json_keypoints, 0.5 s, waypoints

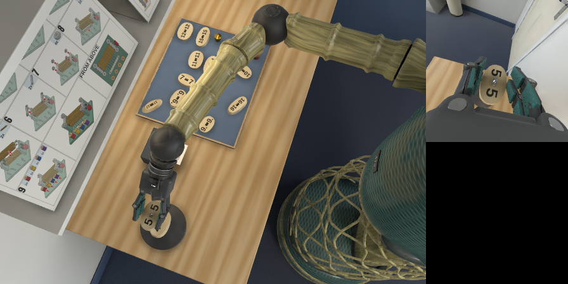R 740 307 299, 4 71 -70, 100 -5 2, 53. Base. Camera 527 401 1369, 10 -31 -95, -95 -30 0
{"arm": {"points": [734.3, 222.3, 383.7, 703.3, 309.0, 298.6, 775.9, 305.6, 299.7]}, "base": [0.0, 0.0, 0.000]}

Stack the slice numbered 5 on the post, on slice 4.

{"arm": {"points": [735.4, 222.4, 290.3, 709.5, 309.0, 205.4, 772.4, 306.0, 206.4]}, "base": [0.3, 0.0, 0.000]}
